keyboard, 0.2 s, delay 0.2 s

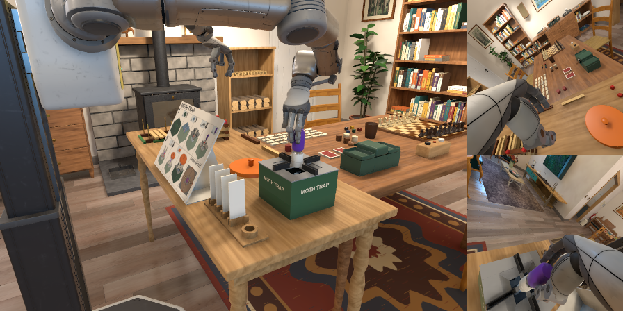R 190 263 886, -1 100 2, -45 1 -89, 45, tips 14 20 134, 26 81 135, 7 81 135, -11 43 71. L -48 106 1259, 0 100 0, -76 0 -65, 47, tips 13 -19 134, 25 -82 135, 6 -82 135, -11 -44 71. Base. Camera 487, -1 34 94, 100 2 0

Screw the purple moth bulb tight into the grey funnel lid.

R> d1 w1 q23
